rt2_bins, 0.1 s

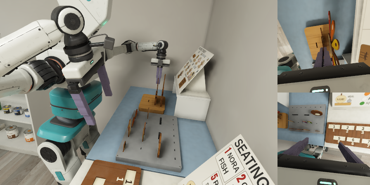R 314 -294 280, 17 25 -95, 3 -97 -25, 128. L 425 406 151, 1 -11 -99, 100 6 0, 3. Base. Camera 529 -724 531, -19 90 -39, 97 24 7

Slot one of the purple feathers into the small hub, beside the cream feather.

0 128 128 128 128 128 128 0 128 128 126 128 128 128 255 128 128 128
